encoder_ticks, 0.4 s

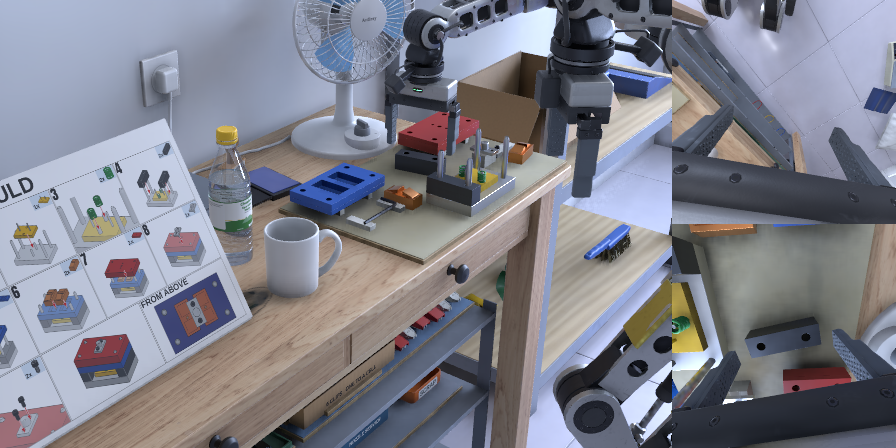R joints 93 70 -104 98 -90 79 -31, 428 -381 67, 0 0 -100, 86 -51 0, 106. L joints -24 131 46 119 129 -84 52, 339 220 282, 0 0 -100, 0 100 0, 110. Torso joints 333. Base. Camera 668 1279 754, -5 -89 -46, -100 5 0
3109,2848,869,3166,1020,2951,1690,106,1770,3543,2574,3401,3517,1096,2638,110,333,0,0,2048

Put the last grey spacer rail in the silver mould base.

3083,2843,862,3160,1007,2920,1692,106,1770,3543,2574,3401,3517,1096,2638,110,333,0,0,2048
